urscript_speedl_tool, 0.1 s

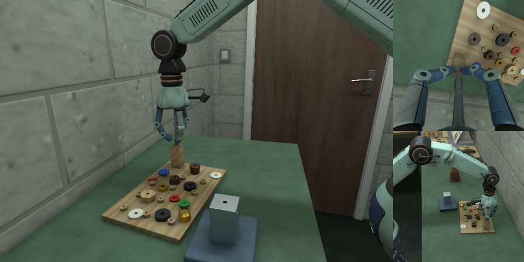R -67 224 649, 1 100 0, -58 0 -81, 20, tips 0 -19 146, 14 8 145, -15 9 145. Base. Camera 1190, -1 30 95, 100 2 0

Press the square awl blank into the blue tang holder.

speedl(in_tool([0.000, 0.000, 0.000, 0.00, 0.00, 0.00]), a=5)
rq_move(233)
set_thumb([0.000, 0.055, -0.015])
set_index([-0.069, -0.032, -0.027])
set_middle([0.070, -0.039, -0.027])
set_base([0.000, 0.000, 0.00])
